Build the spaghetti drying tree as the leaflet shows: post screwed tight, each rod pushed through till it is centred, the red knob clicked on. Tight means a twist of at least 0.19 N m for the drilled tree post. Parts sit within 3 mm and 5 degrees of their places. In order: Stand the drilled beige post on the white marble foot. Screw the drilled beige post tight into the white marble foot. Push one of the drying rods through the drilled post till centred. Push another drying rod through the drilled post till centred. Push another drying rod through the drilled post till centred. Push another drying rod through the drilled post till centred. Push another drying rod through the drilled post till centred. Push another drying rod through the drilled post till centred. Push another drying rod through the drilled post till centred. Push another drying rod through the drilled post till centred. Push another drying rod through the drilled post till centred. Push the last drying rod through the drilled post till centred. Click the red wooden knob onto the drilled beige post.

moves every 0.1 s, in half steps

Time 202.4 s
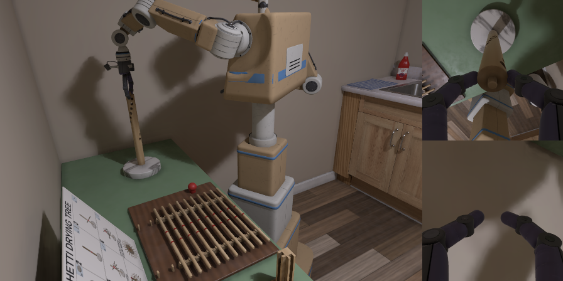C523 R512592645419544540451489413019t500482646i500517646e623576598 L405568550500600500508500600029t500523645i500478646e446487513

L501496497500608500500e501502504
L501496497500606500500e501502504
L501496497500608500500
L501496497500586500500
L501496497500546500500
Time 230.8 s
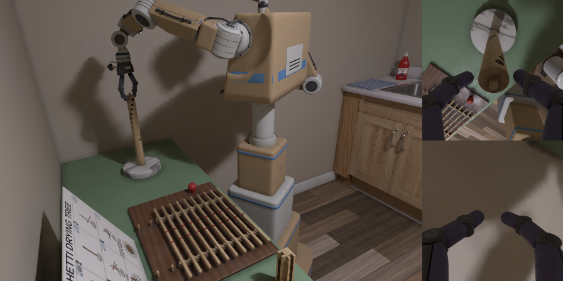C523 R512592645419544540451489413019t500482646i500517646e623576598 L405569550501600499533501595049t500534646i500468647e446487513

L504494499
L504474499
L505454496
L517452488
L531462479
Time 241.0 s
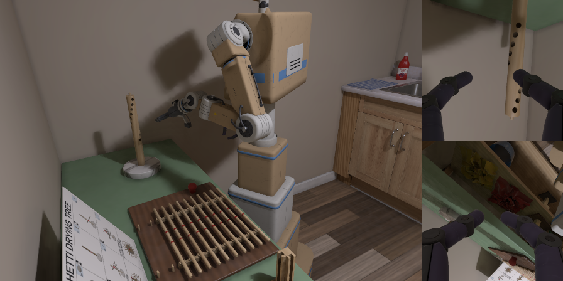C523 R513643603435571473573549452019t500482646i500517646e593563656 L442591538432544558439511421049t500533646i500468647e529577456

B496504511
B493508520
B490512530
B487515539
B484518547
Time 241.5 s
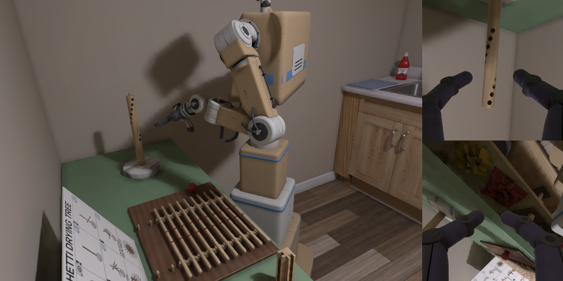C523 R509643591438570466577549459019t500482646i500517646e584563653 L444591520426544551448511415049t500533646i500468647e537577448

B481521554
B478524562
B475526569
B473529574
B472530579
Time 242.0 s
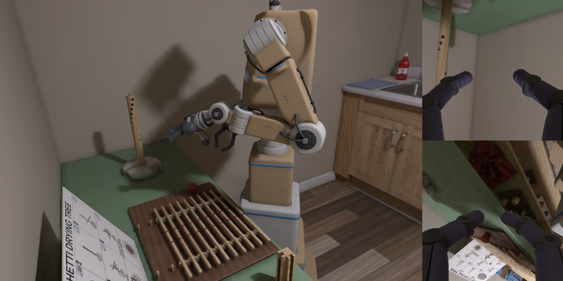C523 R502643561448570452585549479019t500482646i500517646e561563640 L457591476416544532470511405049t500533646i500468647e563577430

B471530581
B470531583
B470532584
B470532584
B469532584
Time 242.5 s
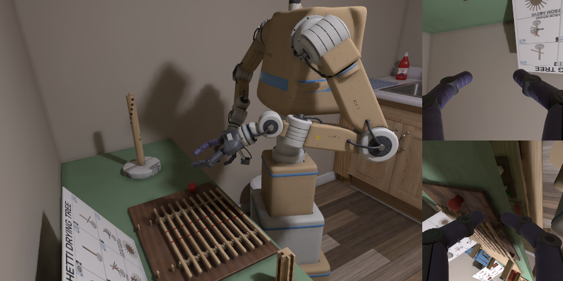C523 R505643524464571439587549505019t500482646i500517646e537563617 L486591429410544506499511401049t500533646i500468647e601577417

B470531582
B472530579
B473528575
B475526568
B478524561
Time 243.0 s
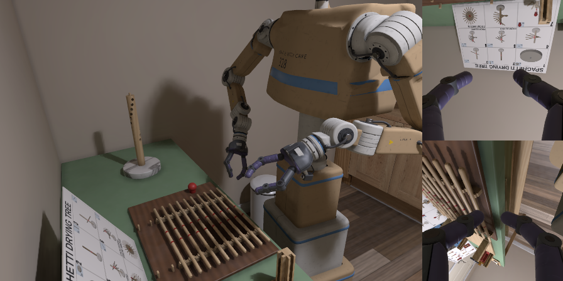C523 R517643492482571431582549529019t500482646i500517646e522563590 L525591396412544481526511404049t500533646i500468647e639577415

B481521555
B484518547
B486515539
B490511529
B493508521
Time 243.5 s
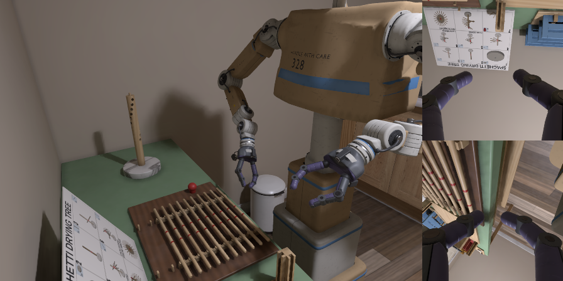C523 R526643477492571430577549540019t500482646i500517646e517563573 L548591383416544469540511409049t500533646i500468647e661577419

B497504510
hold
hold
hold
hold
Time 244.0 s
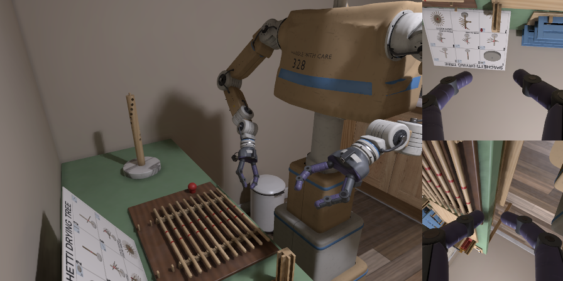C523 R527643476493570429577549541019t500482646i500517646e517563571 L549591382416544468541511409049t500533646i500468647e663577420

hold
R474500489500502500500
R447504477
R433504472500502500500
R439502472
R463498484
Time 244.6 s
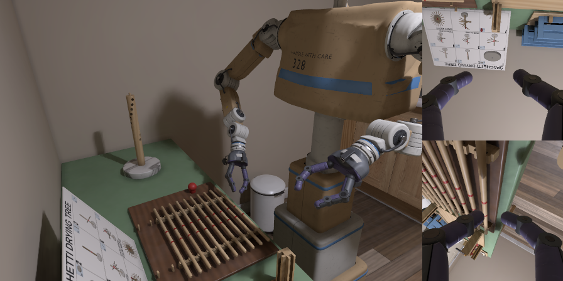C523 R514645470492570429578549540019t500482646i500517646e513563566 L549591382416544468541511409049t500533646i500468647e663577420

R486498495
hold
hold
R500514480
R498530462
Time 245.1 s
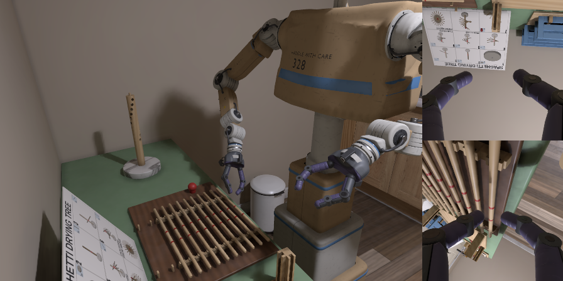C523 R512646468492570429578549540019t500482646i500517646e512563563 L550591382416544468541511409049t500533646i500468647e663577420

R498532462
R499524472501502501500
R501518479
R501514484
R500508492
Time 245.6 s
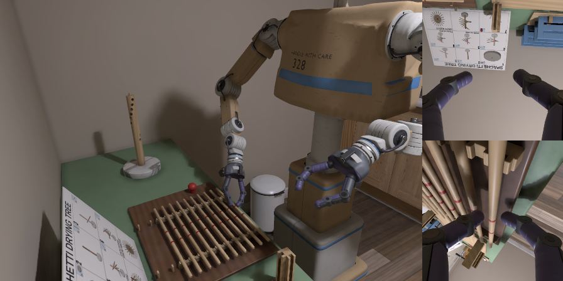C523 R512653461491571430578549540019t500482646i500517646e514568554 L550591382416544468541511409049t500533646i500468647e663577420

hold
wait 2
Rt500505500i500495500
hold
Rt500505500
Rt500505500i500495500
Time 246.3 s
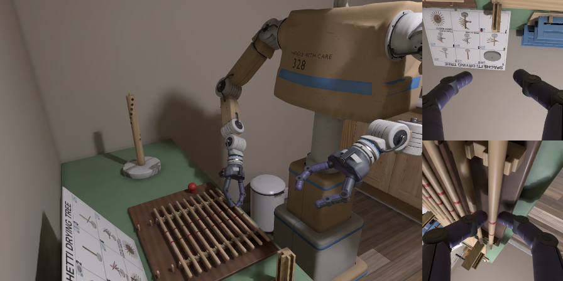C523 R511653460491571430578549540010t500486646i500513647e515569554 L549591382416544468541511409049t500533646i500468647e663577420

Rt500505500i500495500
Rt500503500i500495500
Rt500503499i500495498
Rt500507496i500489494
Rt500512494i500483491
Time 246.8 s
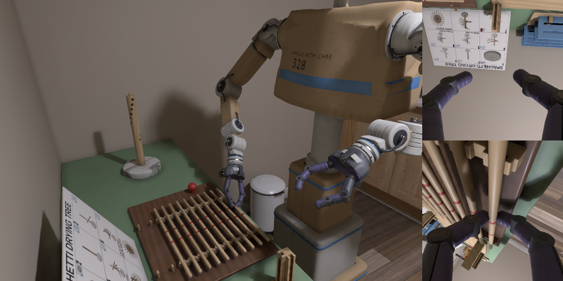C523 R511653460491571430578549540006t500489646i500511647e515569554 L549591382416544468541511409049t500533646i500468647e663577420

hold
Rt500512495i500483492
R501490501
R501476501
R499464504500504497500
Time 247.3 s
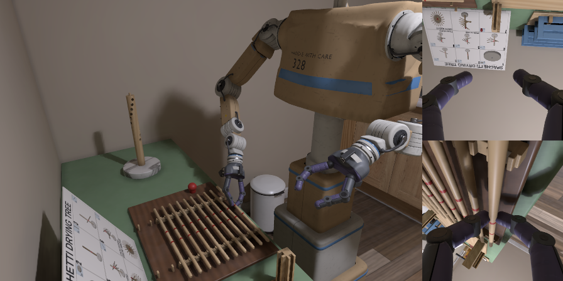C523 R511651460491571430578549540004t500490646i500510646e514568555 L549591382416544468541511409049t500533646i500468647e663577420

R495462509501508496500
R488466516503518491500
R483472520504528487500
R482478524504534484500
R482482527504536484500
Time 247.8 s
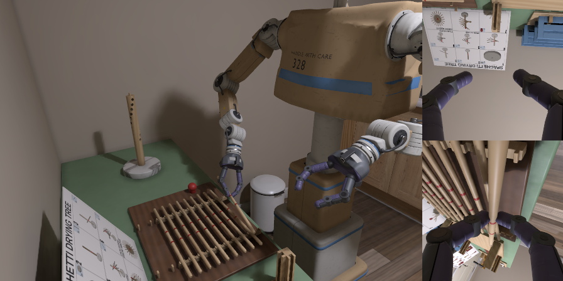C523 R508644465485574434588540525004t500490646i500510646e513565561 L549591382416544468541511409049t500533646i500468647e663577420

R479484527504536484500
R479486527501536484500
R479486527500536483500
R479486527498534484500
R478484529498534484500
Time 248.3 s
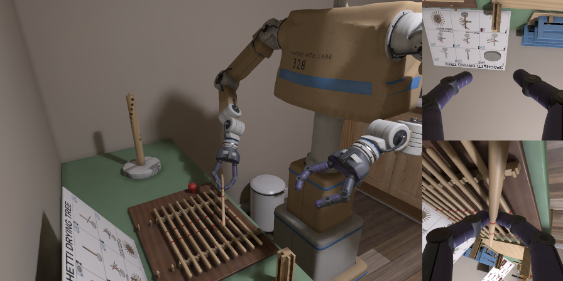C523 R501641472476577441596526495004t500490646i500510646e514563566 L549591382416544468541511409049t500533646i500468647e663577420

R478486529498536484500e496488516
R479486527497536483500
R478484526495536485500
R479484527494536486500
R479486527494536486500
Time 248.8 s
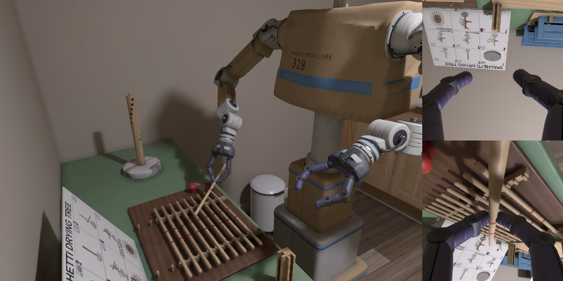C523 R495637479469579448592512463004t500490646i500510646e514560571 L549591382416544468541511409049t500533646i500468647e663577420

R479486527491536486500
R479486527491536486500
R478484529491536486500
R478484529491536489500
R478484529490536490500
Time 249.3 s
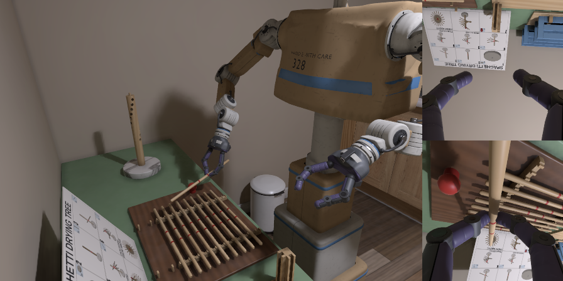C523 R489634487463580453576497435004t500490646i500510646e515558576 L549591382416544468541511409049t500533646i500468647e663577420

R479486527487536490500
R479486527487536490500
R478486529487536490500
R479486527486534492500
R481484526486536495500
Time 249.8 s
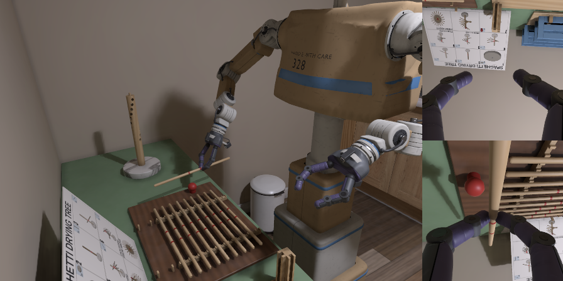C523 R482631494455578457550482415004t500490646i500510646e517556581 L549591382416544468541511409049t500533646i500468647e663577420

R482484527486536495500
R479484527484536496500
R479486527484534496500
R479486527483536498500
R481486526484536499500
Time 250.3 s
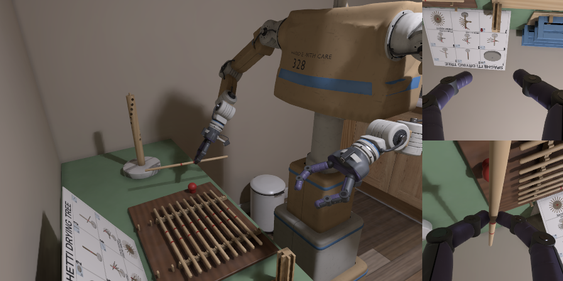C523 R476628502445575462520467408004t500490646i500510646e520555584 L549591382416544468541511409049t500533646i500468647e663577420

R479486527484536499500
R478484526484536502500
R479486527484536502500e507504501
R481486526483536503500
R479484527485536505500
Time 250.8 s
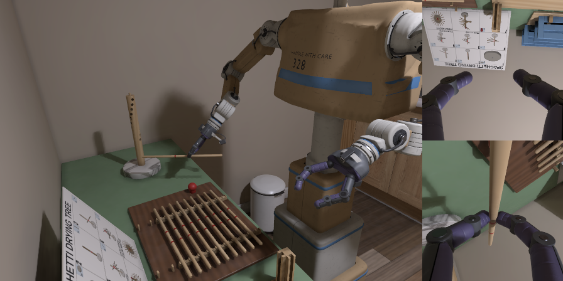C523 R470624509434570471490454412004t500490646i500510646e523556586 L549591382416544468541511409049t500533646i500468647e663577420

R481486526486536506500
R479486527486536506500
R479486527485536507500
R478486526486536509500
R472488526489530509500
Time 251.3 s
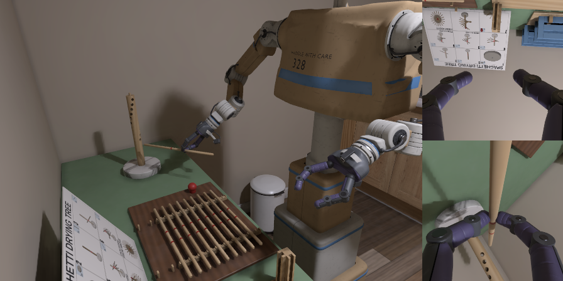C523 R464621517424563485466441427004t500490646i500510646e526561583 L549591382416544468541511409049t500533646i500468647e663577420

R467492526494518506500
R471494522497508503500
hold
R497496503
hold
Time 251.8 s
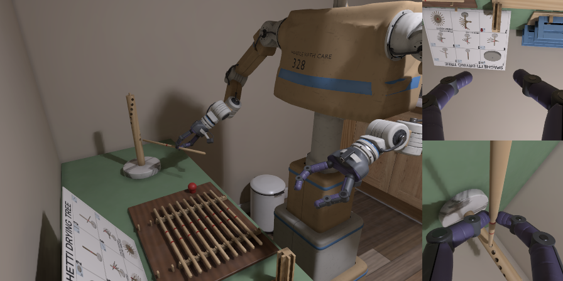C523 R458620521422561489461438431004t500490646i500510646e526561583 L549591382416544468541511409049t500533646i500468647e663577420

hold
R500496500
R496496502
R494496503
R494496503
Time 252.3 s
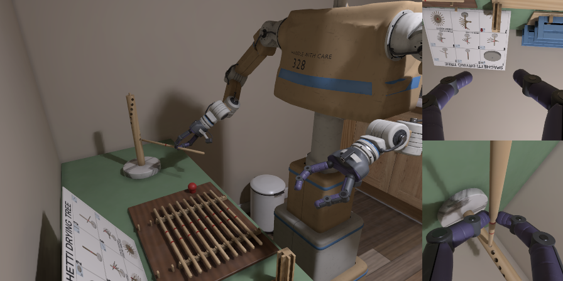C523 R457620521422561489461438431004t500490646i500510646e525560584 L549591382416544468541511409049t500533646i500468647e663577420

R493496504
R493496504
R493496504
R493496504
R493496504
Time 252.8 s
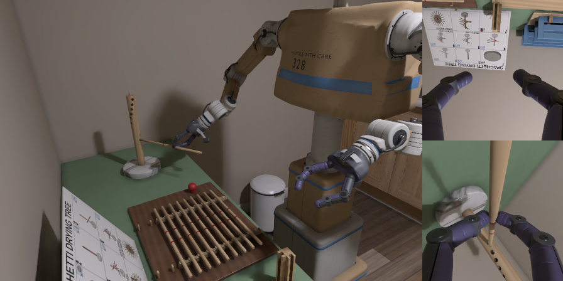C523 R454620522422561489461438431004t500490646i500510646e525559584 L549591382416544468541511409049t500533646i500468647e663577420

R494496506
R494498506
R494498506
R497496503
hold
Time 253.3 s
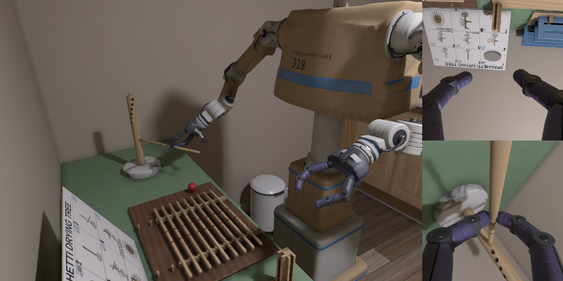C523 R452620524422561489461438431004t500490646i500510646e524558585 L549591382416544468541511409049t500533646i500468647e663577420

R501496499
hold
hold
R503496500
hold
hold
R504496498
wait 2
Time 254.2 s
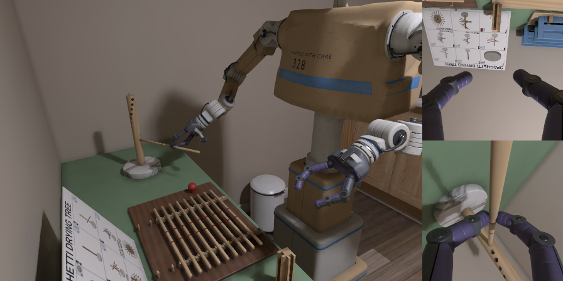C523 R452620523422561489461438431004t500490646i500510646e524558585 L549591382416544468541511409049t500533646i500468647e663577420

hold
R493496507
R483494514
R472494523500498500500
R461496529499496499500
R451496534
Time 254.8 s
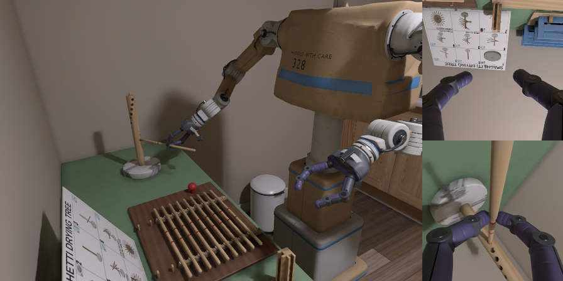C523 R446620528422561488462438431004t500490646i500510646e523555587 L549591382416544468541511409049t500533646i500468647e663577420

R447496535
R444494535
R440494537
R440496537
R441496535
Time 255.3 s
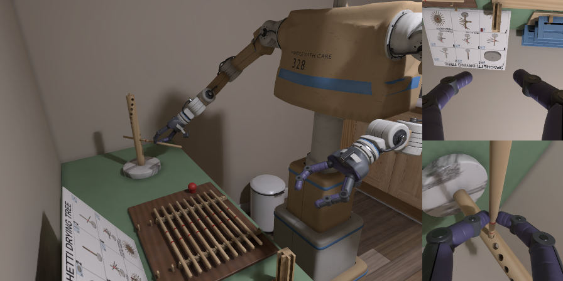C523 R430620537422561488462438431004t500490646i500510646e519552586 L549591382416544468541511409049t500533646i500468647e663577420

R444494532e474494484
R447494532
R454494528
R466496521
R478496515
